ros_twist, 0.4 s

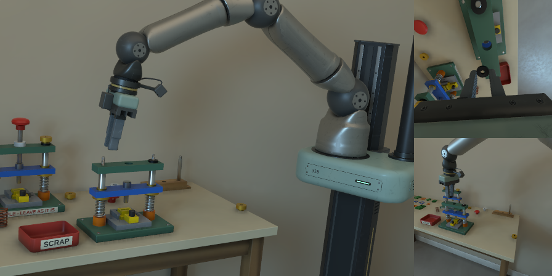R 660 -303 1007, 14 -8 -99, 47 88 0, 22. Base. Camera 1640 654 1304, -80 -56 -19, -59 80 9

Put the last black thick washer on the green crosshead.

twist: {linear: {x: 0.075, y: 0.012, z: -0.011}, angular: {x: 0.00, y: 0.00, z: 0.29}}
gripper: {position: 0.000}
cmd_vel: {linear: {x: 0.000, y: 0.000}, angular: {z: 0.000}}
